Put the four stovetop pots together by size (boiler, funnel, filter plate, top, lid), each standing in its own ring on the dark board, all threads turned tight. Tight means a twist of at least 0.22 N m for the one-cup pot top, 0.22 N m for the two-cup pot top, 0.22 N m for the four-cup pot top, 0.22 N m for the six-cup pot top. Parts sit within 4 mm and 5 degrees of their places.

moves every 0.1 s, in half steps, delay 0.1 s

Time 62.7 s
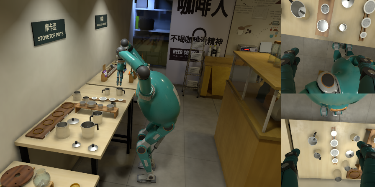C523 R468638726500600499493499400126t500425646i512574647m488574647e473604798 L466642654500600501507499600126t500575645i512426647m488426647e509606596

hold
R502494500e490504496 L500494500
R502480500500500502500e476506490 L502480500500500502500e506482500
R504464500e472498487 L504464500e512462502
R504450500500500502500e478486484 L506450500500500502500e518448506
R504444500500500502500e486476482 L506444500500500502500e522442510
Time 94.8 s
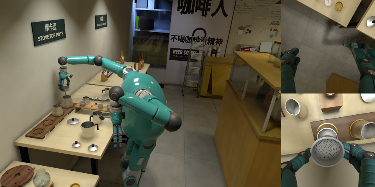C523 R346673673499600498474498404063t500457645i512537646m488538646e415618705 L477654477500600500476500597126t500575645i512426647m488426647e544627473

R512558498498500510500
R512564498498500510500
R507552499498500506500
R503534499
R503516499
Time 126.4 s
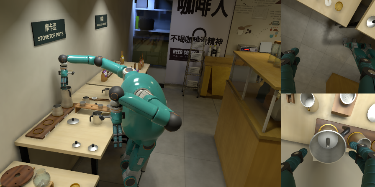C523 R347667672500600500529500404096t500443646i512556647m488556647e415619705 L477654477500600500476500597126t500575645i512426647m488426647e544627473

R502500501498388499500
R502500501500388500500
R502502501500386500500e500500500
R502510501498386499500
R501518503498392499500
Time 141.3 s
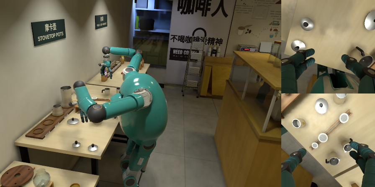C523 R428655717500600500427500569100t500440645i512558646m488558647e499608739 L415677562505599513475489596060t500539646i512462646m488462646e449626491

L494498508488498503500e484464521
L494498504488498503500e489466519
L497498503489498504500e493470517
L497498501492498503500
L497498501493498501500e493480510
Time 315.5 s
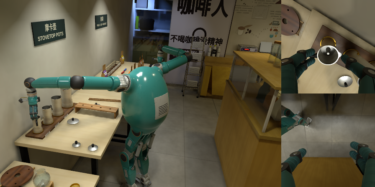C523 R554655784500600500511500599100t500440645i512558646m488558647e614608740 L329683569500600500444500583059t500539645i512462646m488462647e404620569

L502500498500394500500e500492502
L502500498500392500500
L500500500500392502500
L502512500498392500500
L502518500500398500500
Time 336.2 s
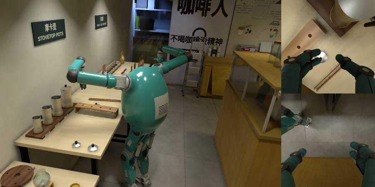C523 R554655784500600500511500599100t500440645i512558646m488558647e614608740 L386675682502600498445503583033t500526645i512475647m488475647e386625609

L572582514
L570584514502502500500
L566584512e497536522
L558576510
L542554507
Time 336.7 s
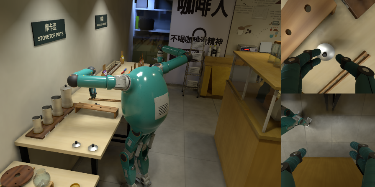C523 R554655784500600500511500599100t500440645i512558646m488558647e614608740 L404698685501600498445502584033t500526645i512475647m488475647e385635615

L526532503
L510514502
hold
hold
hold
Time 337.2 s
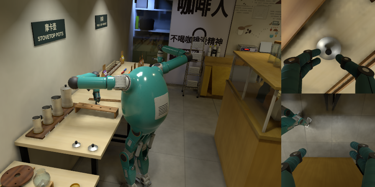C523 R554655784500600500511500599100t500440645i512558646m488558647e614608740 L409704686502600498445502584033t500526645i512475647m488475647e385638616

hold
L496508502t500496500i500505500m500505500
L494518502502500500500
L496528502t500496500i500506500m500506500
L498530502t500496501i500506500m500506500
L500526500t500496501i500506500m500506500
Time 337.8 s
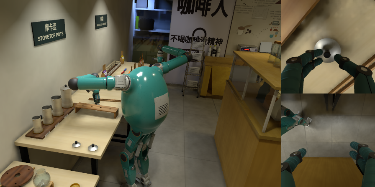C523 R554655784500600500511500599100t500440645i512558646m488558647e614608740 L408709686502600499445502584023t500521645i512481647m488481647e385641616

L500518500t500495500i500506500m500506500
L500510500t500494500i500506500m500506500
Lt500494500i500506500m500506500
Lt500494500i500506500m500506500
Lt500497500i500506500m500506500
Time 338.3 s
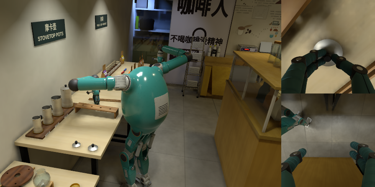C523 R554655784500600500511500599100t500440645i512558646m488558647e614608740 L408712686502600499445502584008t500514646i512489647m488489647e386642616

Lt500497499i500502499m500502499
Lt500494497i500504498m500504498
Lt500490495i500506496m500506496
Li500507497
L500496500t500491496i500508497m500508497
L500484500
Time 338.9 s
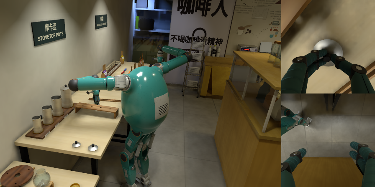C523 R554655784500600500511500599100t500440645i512558646m488558647e614608740 L408712686502600499445502584005t500513645i512490647m488490646e386642616

L498468500
L492442494
L482422485
L467414475
L455416465
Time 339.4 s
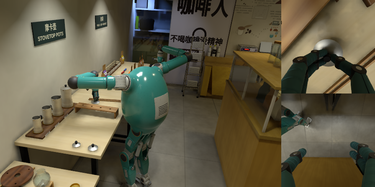C523 R554655784500600500511500599100t500440645i512558646m488558647e614608740 L406697684501600499445501584005t500513645i512490647m488490647e385633611

L445420460500498500500
L441426456
L439430454498498500500
L435436452
L431444448500498500500
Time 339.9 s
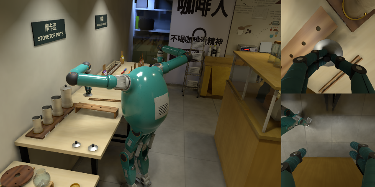C523 R554655784500600500511500599100t500440645i512558646m488558647e614608740 L388675671502600499444502583005t500513645i512490647m488490647e389622597

L426452446
L424460442498498500500
L420468440498498500500e517480468
L418478440
L416484438500498502500
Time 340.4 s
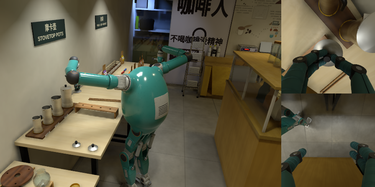C523 R554655784500600500511500599100t500440645i512558646m488558647e614607740 L370666657502600499443502582005t500513645i512490647m488490647e394617587

L416492436
L418494438
L422500442498498500500
L429504448
L449504463
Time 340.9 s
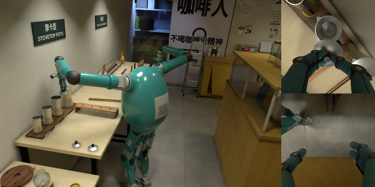C523 R554655784500600500511500599100t500440645i512558646m488558647e614607740 L348664641502600499442502581005t500513645i512490647m488490647e394618585

L471502479500500502500
L490500492
hold
hold
L500500500
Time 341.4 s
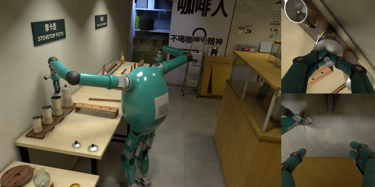C523 R554655784500600500511500599100t500440645i512558646m488558647e614607740 L342665637501600499442502581005t500513645i512490647m488490647e394618585

hold
L496512498498500500500
L490530494496500498500
L488538494496500498500
L492532496
L498518500
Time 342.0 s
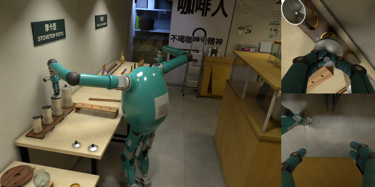C523 R554655784500600500511500599100t500440645i512558646m488558647e614607740 L341671636502600496442504581005t500513645i512490647m488490647e393621586

hold
hold
L500500500
hold
Lt500496499i500504499m500504499
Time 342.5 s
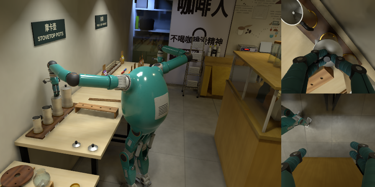C523 R554655784500600500511500599100t500440645i512558646m488558647e614607740 L340672636502600496442504581005t500513645i512490647m488490647e393621586

Lt500501500i500501500m500501500
Lt500502500i500498500m500498500
Lt500503500i500497500m500497500
L500496500t500503500i500496500m500496500
L500488500t500507500i500490500m500490500
L500480500i500490500
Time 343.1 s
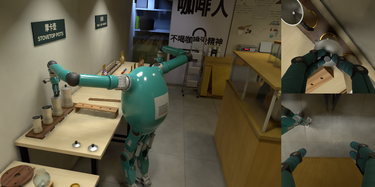C523 R554655784500600500511500599100t500440645i512558646m488558647e614607740 L340671636502600496442504581015t500517646i512486647m488485647e393620586

L500478500i500493500
L500482500
L500490500t500501500
hold
hold
